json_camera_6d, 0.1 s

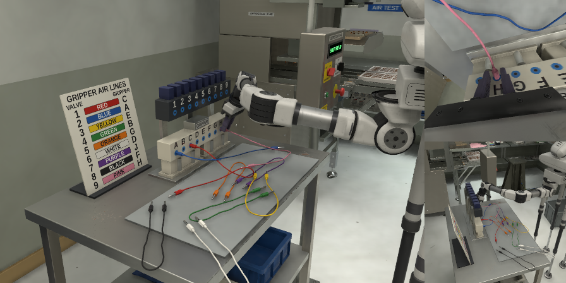R 56 -59 1675, -32 78 54, -54 32 -78, 23. Base. Camera 652, 0 -93 -35
{"arm": {"position": [0.056, -0.059, 1.675], "rotation": [0.779, 0.542, -0.315, -0.538, 0.319, -0.781], "gripper": 0.023}, "base": [0.000, 0.000, 0.000]}

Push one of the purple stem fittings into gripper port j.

{"arm": {"position": [0.080, -0.073, 1.646], "rotation": [0.802, 0.526, -0.284, -0.496, 0.320, -0.807], "gripper": 0.023}, "base": [0.000, 0.000, 0.000]}
